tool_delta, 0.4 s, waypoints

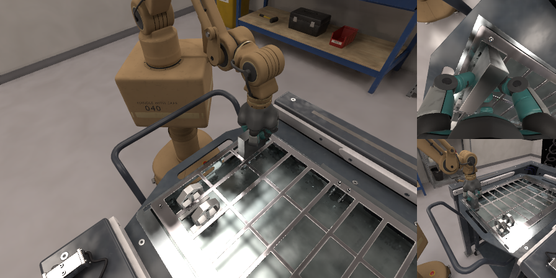R 104 479 415, 3 100 -5, 64 -6 -77, 23, tips 0 -32 119, 15 9 114, -15 9 114. Camera 1446, -5 76 65, 100 7 0

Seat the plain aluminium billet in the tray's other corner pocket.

R499497520500500500485t500525483i484491483m516491483
